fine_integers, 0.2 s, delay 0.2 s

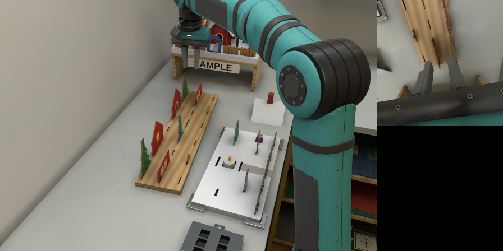R 747 -206 985, 0 0 -100, 83 56 0, 26. Camera -29 444 1497, 62 -51 -60, -64 -77 -1
74695,-20599,98527,-14746,-27697,16,2642

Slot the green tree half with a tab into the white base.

79018,-21185,95359,-14629,-27764,20,2642
